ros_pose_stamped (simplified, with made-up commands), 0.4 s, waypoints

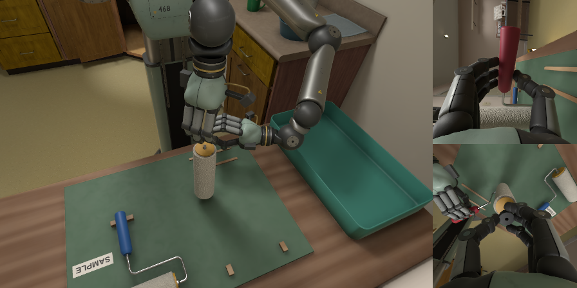R 566 -82 269, 5 -6 -100, 70 -71 8, 20, tips 0 -17 145, 23 8 144, 0 21 147, -23 8 144. L 443 -20 126, -45 -89 -5, 3 4 -100, 21, tips 0 22 144, 23 -17 146, 0 -17 146, -23 -17 146. Base. Camera 949 -224 677, -62 27 -74, 37 93 3
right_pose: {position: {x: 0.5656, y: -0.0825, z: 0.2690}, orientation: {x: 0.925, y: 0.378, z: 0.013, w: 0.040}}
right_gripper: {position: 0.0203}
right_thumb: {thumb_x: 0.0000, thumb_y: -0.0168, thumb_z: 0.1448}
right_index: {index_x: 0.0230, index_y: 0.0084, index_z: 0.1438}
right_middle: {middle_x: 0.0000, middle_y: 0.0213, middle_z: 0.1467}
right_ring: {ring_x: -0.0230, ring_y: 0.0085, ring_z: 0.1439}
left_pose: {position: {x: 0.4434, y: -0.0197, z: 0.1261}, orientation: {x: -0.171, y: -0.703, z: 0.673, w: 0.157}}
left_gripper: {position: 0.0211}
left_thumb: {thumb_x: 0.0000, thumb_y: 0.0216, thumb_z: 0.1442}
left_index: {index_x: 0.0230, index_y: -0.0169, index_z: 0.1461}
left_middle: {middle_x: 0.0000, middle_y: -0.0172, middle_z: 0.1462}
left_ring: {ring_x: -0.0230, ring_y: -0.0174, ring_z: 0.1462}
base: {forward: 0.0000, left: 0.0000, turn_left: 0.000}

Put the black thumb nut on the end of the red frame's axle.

right_pose: {position: {x: 0.5666, y: -0.0817, z: 0.2584}, orientation: {x: 0.924, y: 0.377, z: 0.021, w: 0.057}}
right_gripper: {position: 0.0062}
right_thumb: {thumb_x: 0.0000, thumb_y: -0.0060, thumb_z: 0.1406}
right_index: {index_x: 0.0230, index_y: 0.0096, index_z: 0.1445}
right_middle: {middle_x: 0.0000, middle_y: 0.0043, middle_z: 0.1404}
right_ring: {ring_x: -0.0230, ring_y: 0.0082, ring_z: 0.1437}
left_pose: {position: {x: 0.4441, y: -0.0198, z: 0.1260}, orientation: {x: -0.168, y: -0.703, z: 0.671, w: 0.162}}
left_gripper: {position: 0.0068}
left_thumb: {thumb_x: 0.0000, thumb_y: -0.0095, thumb_z: 0.1283}
left_index: {index_x: 0.0230, index_y: 0.0011, index_z: 0.1383}
left_middle: {middle_x: 0.0000, middle_y: 0.0011, middle_z: 0.1388}
left_ring: {ring_x: -0.0230, ring_y: 0.0016, ring_z: 0.1384}
base: {forward: 0.0001, left: 0.0003, turn_left: 0.001}
